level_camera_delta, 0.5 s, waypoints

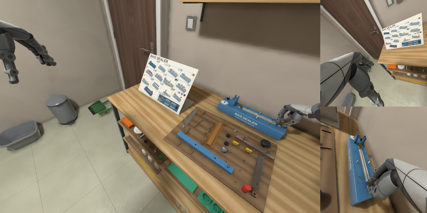R 634 484 441, 0 100 2, -3 -2 100, 8, tips 16 36 134, 27 60 136, 6 60 135, -11 45 62. L -373 157 357, 0 100 0, -6 0 -100, 104, tips 9 10 133, 25 -112 135, 6 -113 135, -11 -113 131. Base. Camera 570, 0 65 76, 100 0 0

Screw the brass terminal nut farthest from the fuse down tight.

R498500501501600500492t500508498i498492497m500495498r499501498 L501499500500500500500 B500500500
